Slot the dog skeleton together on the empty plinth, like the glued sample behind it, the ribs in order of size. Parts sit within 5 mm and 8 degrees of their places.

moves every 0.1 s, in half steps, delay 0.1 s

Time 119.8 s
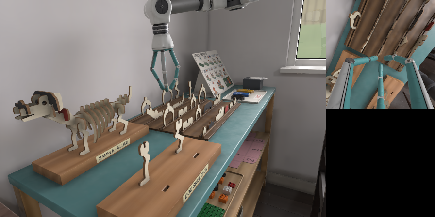C517 R501543467506600506584498447023t500483699i515509700m484509700e576457498

R527502648
R527502648507500502500
R527502648506500501500
R527502648508498501500
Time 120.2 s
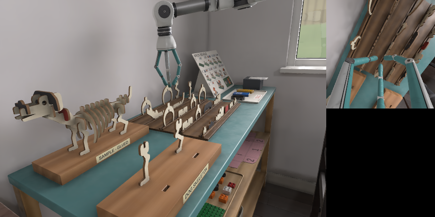C517 R504543491505599509585500447023t500483699i515509700m484509700e586456502

R527502648
R527502648508498501500
R528502647
R527502648508500501500
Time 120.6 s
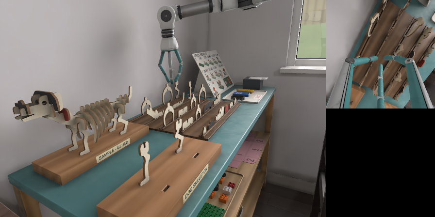C517 R507544515505599512585502447023t500483699i515509700m484509700e592456504

R527502648508500501500
R527502648508500501500
R527502648508500501500e478504494
R527502645e464504489
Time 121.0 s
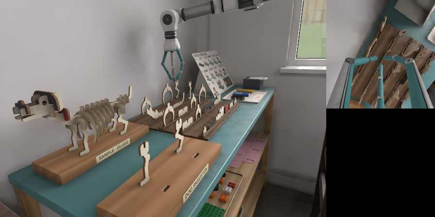C517 R511545540505599515585504448023t500483699i515509700m484509700e593457504

R525502639507498502500
R525504629
R519514598506498501500
R517524565
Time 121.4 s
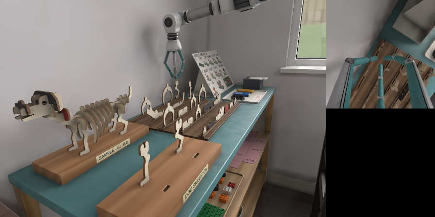C517 R514546562504598517585506448023t500483699i515509700m484509700e588457503

R510520533
R507512512
hold
hold
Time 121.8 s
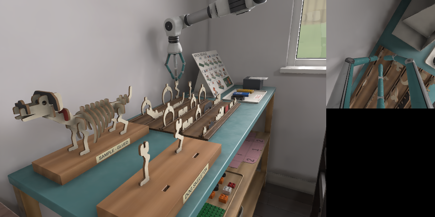C517 R515550569504598519585506448023t500483699i515509700m484509700e583460501

hold
hold
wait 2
R504494492
R504492489
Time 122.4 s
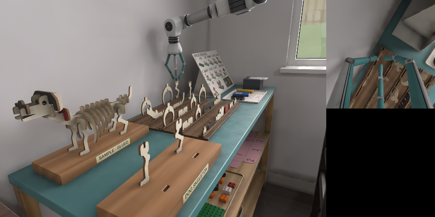C517 R515550569504598519585507449023t500483699i515509700m484509700e583460501

hold
hold
hold
hold
R500500500
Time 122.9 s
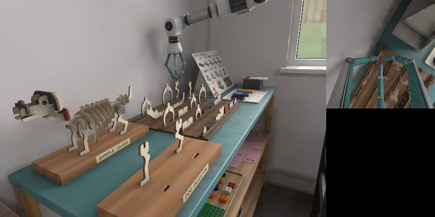C517 R515550569504598519586507449023t500483699i515509700m484509700e583460501

R497504502501502502500
R497510502
R499516498
R503524498
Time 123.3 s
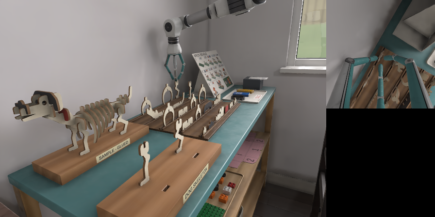C517 R514551570504598519585507448023t500483699i515509700m484509700e582461500

R505532496
R502532496
R500526497
R501516494
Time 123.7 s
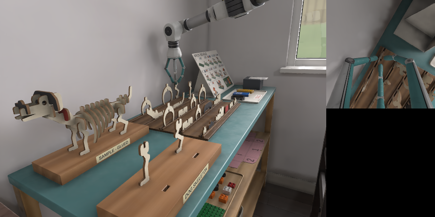C517 R514557570504598519585507448023t500483699i515509700m484509700e580463499

hold
hold
hold
hold
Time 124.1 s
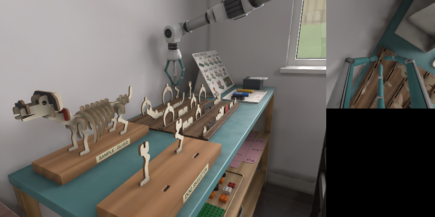C517 R514558570503598519585507448022t500483699i515509700m484509700e578465498

hold
R501494494
R498492494497498500500
Rt500499500
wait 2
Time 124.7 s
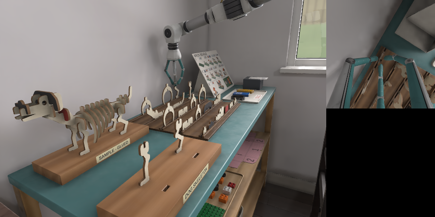C517 R513558570503598519585507448021t500485699i515509700m484509700e577466497

Rt500496501
hold
Rt500495501
Rt500501500i492495500m508495500
Rt500514499
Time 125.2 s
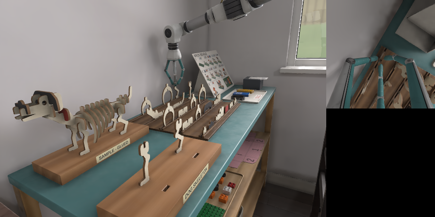C517 R513558570503598519586507449021t500484700i515509700m485509700e577466498

hold
Rt500510499i497497499m506496498
Rt500508498i495494498m508492497
Rt500510498i494492497m509489495
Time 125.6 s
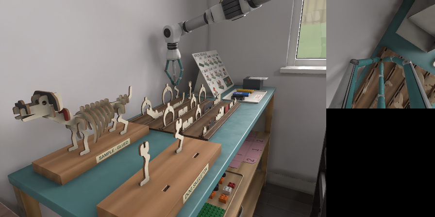C517 R513558570503598518586507449008t500492700i509507700m492508700e576466497

Rt500511498i493490497m508487495
Rt500512497i493488496m507486494
Rt500512497i493487496m506484494
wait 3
R503472490
